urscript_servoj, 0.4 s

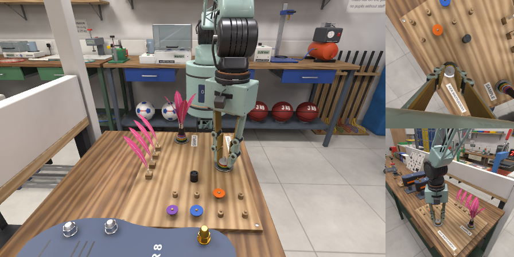R joints -1 50 96 0 34 38, 856 16 42, 0 0 -100, -60 -80 0, 33. Torso joints 167. Camera 1383 -77 411, -89 -1 -46, -2 100 0
servoj([-0.0191, 0.8733, 1.6776, 0.0015, 0.5907, 0.6613])
rq_move(207)
set_torso([0.167])

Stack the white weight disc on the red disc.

rq_move(185)
